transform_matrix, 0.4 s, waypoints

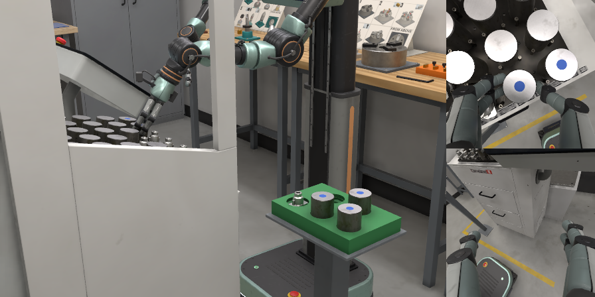R 373 -327 91, 65 50 -57, 53 -84 -12, 126, tips 0 -75 146, 12 74 147, -12 74 147. L 704 125 113, 55 -16 -82, -44 -89 -12, 42, tips 0 29 145, 12 -30 146, -12 -30 146. Base. Camera 1349 1575 620, -50 -79 -35, -84 54 -3
right matrix: 0.539 0.532 0.653 0.373 0.227 -0.839 0.495 -0.327 0.811 -0.119 -0.572 0.091; gripper: 0.126; thumb: 0.000 -0.075 0.146; index: 0.012 0.074 0.147; middle: -0.012 0.074 0.147
left matrix: 0.713 -0.437 0.548 0.704 -0.422 -0.892 -0.162 0.125 0.560 -0.116 -0.821 0.113; gripper: 0.042; thumb: 0.000 0.029 0.145; index: 0.012 -0.030 0.146; middle: -0.012 -0.030 0.146
base: 0.000 0.000 0.000

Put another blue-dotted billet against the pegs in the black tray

right matrix: 0.538 0.532 0.654 0.372 0.227 -0.839 0.495 -0.327 0.812 -0.118 -0.572 0.092
left matrix: 0.717 -0.439 0.542 0.703 -0.420 -0.892 -0.166 0.123 0.557 -0.109 -0.824 0.115; gripper: 0.049; thumb: 0.000 0.033 0.145; index: 0.012 -0.033 0.146; middle: -0.012 -0.033 0.146
